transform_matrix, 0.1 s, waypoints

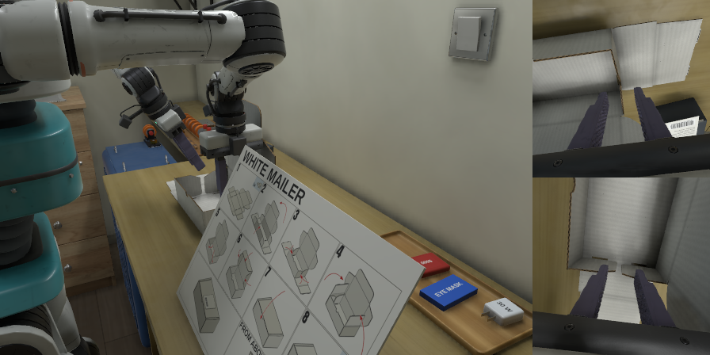R 449 3 79, 1 0 -100, 100 -5 1, 41. L 450 230 103, 47 -3 -88, 6 100 0, 40. Base. Camera 63 -790 494, 47 80 -38, 86 -52 -3
right matrix: 0.055 0.998 0.007 0.449 0.999 -0.055 0.002 0.003 0.002 0.007 -1.000 0.079; gripper: 0.041
left matrix: -0.881 0.065 0.469 0.450 0.057 0.998 -0.030 0.230 -0.470 0.000 -0.883 0.103; gripper: 0.040
base: 0.000 0.000 0.000

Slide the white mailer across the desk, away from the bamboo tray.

right matrix: 0.049 0.999 0.001 0.448 0.999 -0.049 0.002 0.002 0.002 0.001 -1.000 0.071; gripper: 0.042
left matrix: -0.883 0.065 0.465 0.470 0.058 0.998 -0.030 0.228 -0.466 0.001 -0.885 0.040; gripper: 0.036
